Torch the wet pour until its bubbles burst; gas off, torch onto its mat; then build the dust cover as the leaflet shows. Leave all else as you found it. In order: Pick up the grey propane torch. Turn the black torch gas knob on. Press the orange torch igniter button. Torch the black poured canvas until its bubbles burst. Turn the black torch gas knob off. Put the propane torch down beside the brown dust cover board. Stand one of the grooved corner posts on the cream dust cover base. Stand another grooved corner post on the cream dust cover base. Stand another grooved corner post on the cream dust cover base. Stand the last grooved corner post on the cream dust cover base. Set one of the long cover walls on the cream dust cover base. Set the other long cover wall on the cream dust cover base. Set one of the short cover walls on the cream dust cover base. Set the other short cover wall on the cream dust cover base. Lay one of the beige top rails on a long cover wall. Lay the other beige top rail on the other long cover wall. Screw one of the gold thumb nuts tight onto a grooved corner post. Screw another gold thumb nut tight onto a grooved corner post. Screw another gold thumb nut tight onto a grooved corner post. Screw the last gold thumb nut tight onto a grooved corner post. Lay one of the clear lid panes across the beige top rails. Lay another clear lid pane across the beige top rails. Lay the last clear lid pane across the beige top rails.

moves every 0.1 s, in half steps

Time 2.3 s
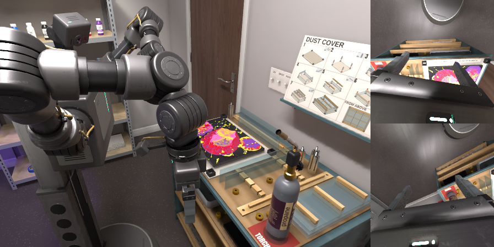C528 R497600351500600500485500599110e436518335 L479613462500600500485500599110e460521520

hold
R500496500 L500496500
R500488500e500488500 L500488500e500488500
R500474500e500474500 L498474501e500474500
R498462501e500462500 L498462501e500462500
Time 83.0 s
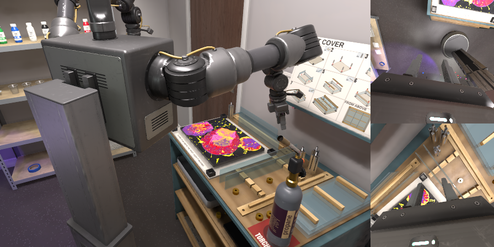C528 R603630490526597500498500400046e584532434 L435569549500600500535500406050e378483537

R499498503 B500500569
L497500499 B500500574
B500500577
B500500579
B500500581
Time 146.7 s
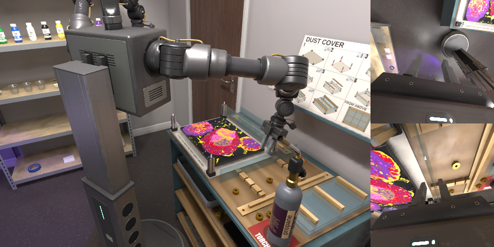C528 R587657476469594486541500409030e586555442 L433569602500600500530500405050e373483592

hold
hold
hold
R497506499
R495514498
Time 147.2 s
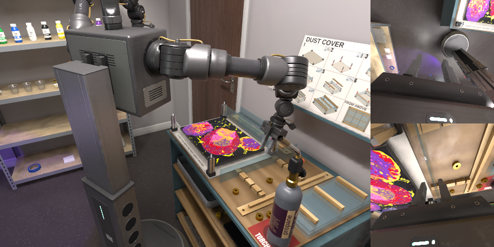C528 R586658476469594486541500409030e586556442 L433569602500600500530500405050e373483592

R488532496
R483548493
R482552491
R487542492
R490526495
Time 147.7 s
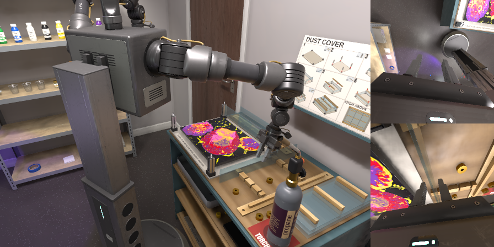C528 R583669475469594486541500409030e584562443 L433569602500600500530500405050e373483592

R495512498
R497504499
hold
R500500500500500500470
hold
hold
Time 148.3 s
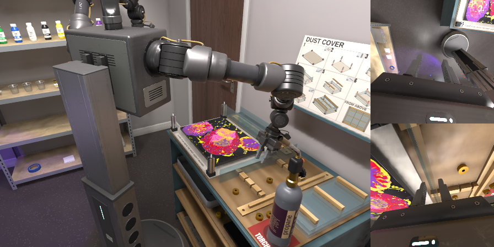C528 R582670475469594486541500409027e584563443 L433569602500600500530500405050e373483592

hold
hold
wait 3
R500498500
R500494500
R498482501
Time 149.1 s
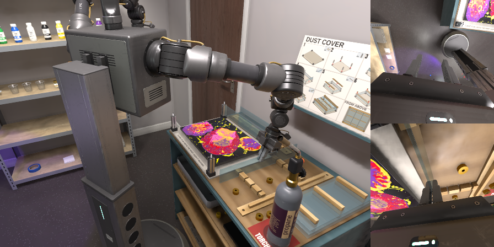C528 R582670474469594486541500409004e584563443 L433569602500600500530500405050e373483592

R498468501
R498446501
R497420503
R493396504
R485384507e506428473
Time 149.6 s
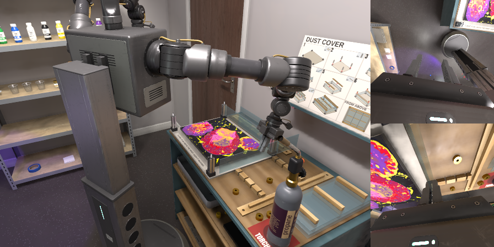C528 R582653475469594486541500409004e586554437 L433569602500600500530500405050e373483592

R472384510498498501500e503418484
R455396515498494501500e502424495
R429422528499482503500e501442521
R408448540499468503500e500464551
R396476548497452503500e501482589
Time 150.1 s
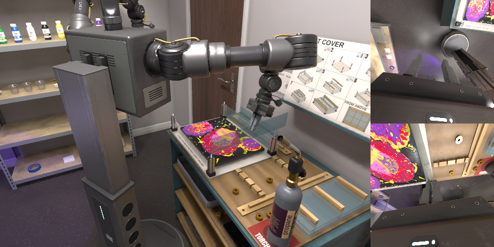C528 R567630481471594482552500415004e586537439 L433569601500600500530500405050e373483592

R387496553497440503500e494478625
R385504558497432503500e482478652
R387504558497430503500e466490662
R387506558497430503500e449502665
R387506558499428503500e428504668
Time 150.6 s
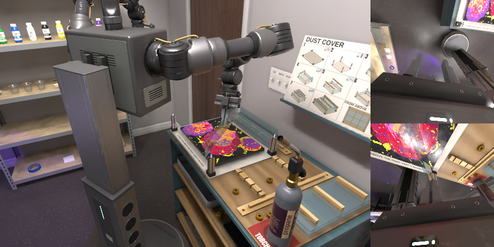C528 R538630495486593466591499459004e580534478 L433569602500600500530500405050e373483592

R387506558499428503500e404492670
R389506559497428503500e384490662
R393506558496430501500e368496646
R401504557498436501500e367500619
R417502547500448500500e380494589
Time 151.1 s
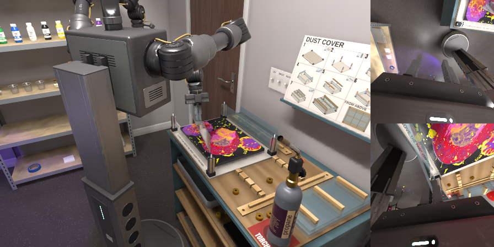C528 R510632511509592461597500523004e549533518 L433569602500600500530500405050e373483591

R440502533500462500500e400482561
R467500520500478500500e438482534
R486498509e473488513
R497500503500498500500
hold
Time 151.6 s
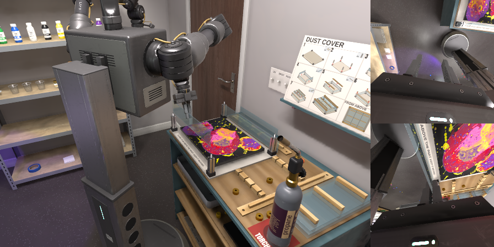C528 R501632516517591463591500541004e534530527 L433569602500600500530500405050e373483592

hold
hold
hold
R499498498
hold
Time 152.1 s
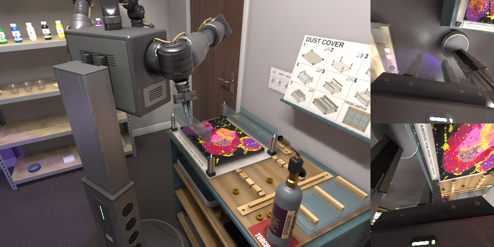C528 R501633516517591463591500541004e534530527 L433569602500600500530500405050e373483592

hold
hold
hold
R500504500
R501512497
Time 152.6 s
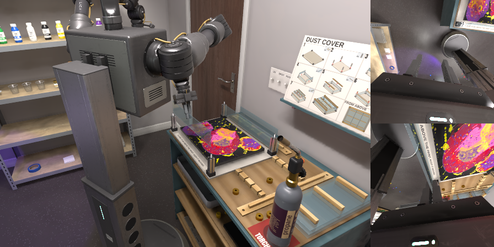C528 R501633516517591463591500541004e534531527 L433569602500600500530500405050e373483592

R501524497
R502530499
R501526502
R499520503
R497514503503500501500
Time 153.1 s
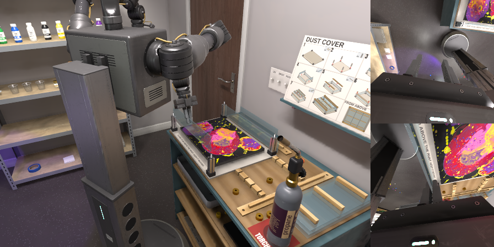C528 R501640516517592463591500541004e534536527 L433569602500600500530500405050e373483592

R496512501
R498512501503500501500
R501514497505500502500
R501514497506500504500
R501514497505500502500
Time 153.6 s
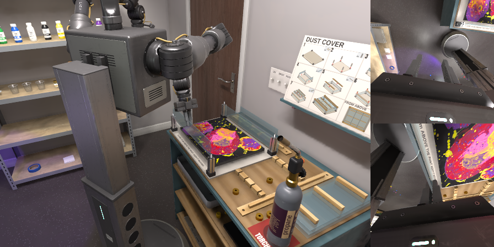C528 R501644516514593467591500541004e535539527 L433569602500600500530500405050e373483592

R501512497504500501500
R501508497
hold
hold
hold
R500504500
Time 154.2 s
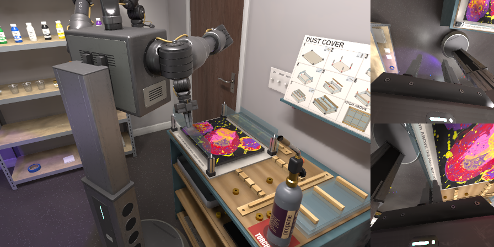C528 R501645516514594468591500541004e536541526 L433569602500600500530500405050e373483592

R500512500
R499530498
R499544498
R499552498
R502552499
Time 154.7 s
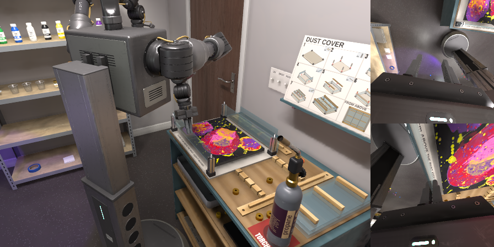C528 R501656515514594468591500541004e535548527 L433569602500600500530500405050e373483592

R502544499
R501532497
R499516498e509528490
R500508500501500502518
R500504500
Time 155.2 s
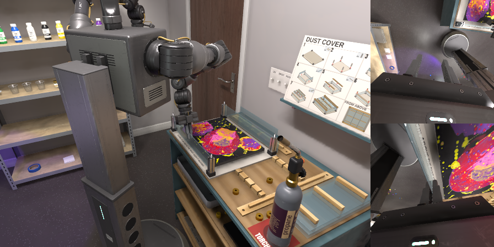C528 R501662515514594469591501541009e536557525 L433569602500600500530500405050e373483592

hold
hold
hold
hold
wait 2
R500498500
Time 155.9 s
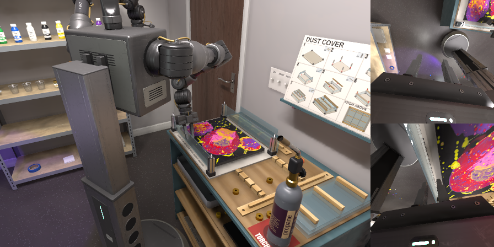C528 R501662515514594468591501541022e536557525 L433569602500600500530500405050e373483592

R499492503
R496478506502502499500
R495460510502504499500
R493438515500514500500
R492422520502526499500
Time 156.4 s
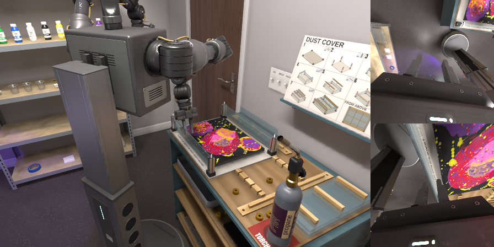C528 R500654518512594469593500537022e537551526 L433569602500600500530500405050e373483592

R501420515504542501500
R513428508505554502508
R534448507507564502500
R556472508506568500500
R572492513506568500500
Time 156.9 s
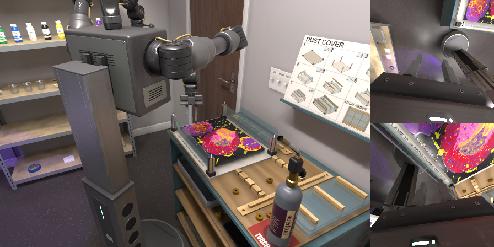C528 R506638521497596472599500488030e553540515 L433569602500600500530500405050e373483592

R580504519508568497500
R584510522508568497500
R587510525507570496500e556504430
R589510525506570494500e548502437
R588510523506568494500
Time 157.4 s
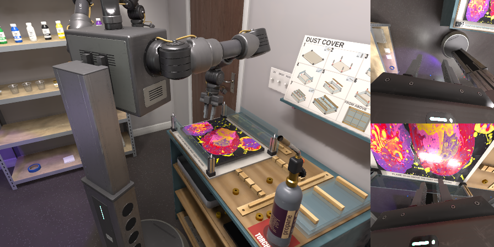C528 R528640527485598484572500431030e570541496 L433569602500600500530500405050e373483592

R590510522504568494500
R591510524504568492500
R591510524504568492500
R591510524504568492500
R590508522501568491500
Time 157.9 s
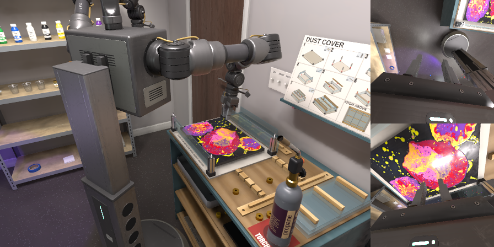C528 R552643533485599497518500402030e577545483 L433569602500600500530500405050e373483592

R590508522501568491500
R592510522499568492500e502508495
R592510522499568492500
R590508522497568491500
R592510522497568491500
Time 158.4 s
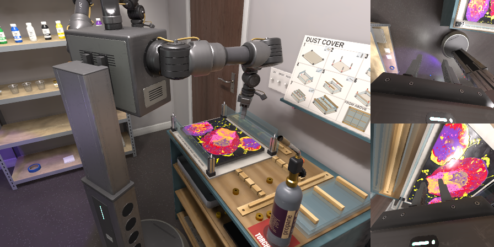C528 R577645539493600503456499410030e578548483 L433569602500600500530500405050e373483592

R587512521496568493500
R583516520496566493500
R567528517496558495500
R550538517496550495500
R528542514497538497500
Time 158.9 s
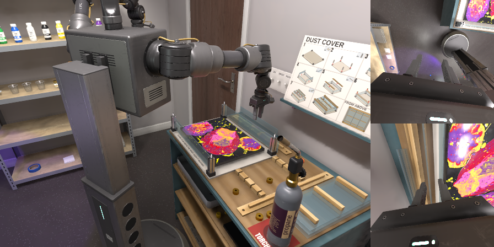C528 R596651544499600501415500448030e570556494 L433569602500600500530500405050e373483592

R512540511497526497500
R502526506497512499500
R499514503499504498500
hold
hold
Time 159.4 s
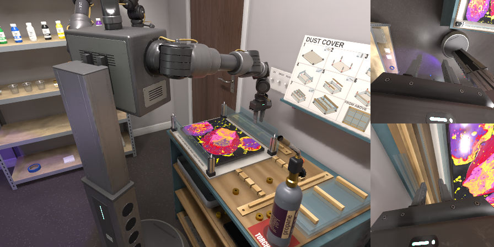C528 R598657545500600500409500459030e565562500 L433569602500600500530500405050e373483592

R500500500500500500500
hold
hold
hold
hold
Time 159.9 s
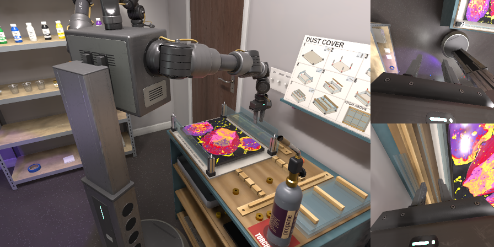C528 R598657545500600500409500459030e564562500 L433569602500600500530500405050e373483592

hold
R500506500
R500516500
R498536501
R499552503e461546528
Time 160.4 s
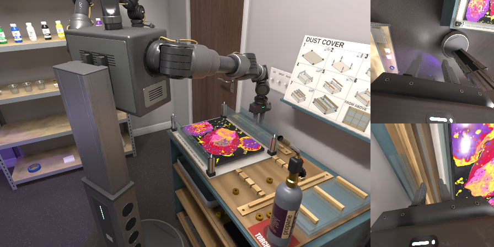C528 R598662545500600500409500459030e562565502 L433569602500600500530500405050e373483592

R498556501e453554529
R501544502
R501526502
R500514500
hold
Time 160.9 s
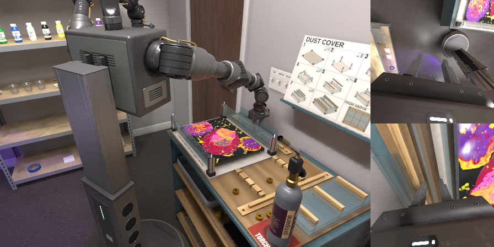C528 R597671545500600500409500459030e553575507 L433569602500600500530500405050e373483592

hold
hold
R500500500500500500470
hold
hold
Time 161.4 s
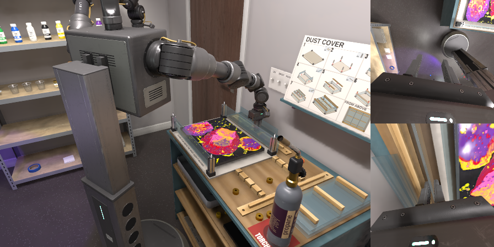C528 R597671546500600500409500459004e553576507 L433569602500600500530500405050e373483592

hold
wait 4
R500498500
R500496500
R502486499
R502474499
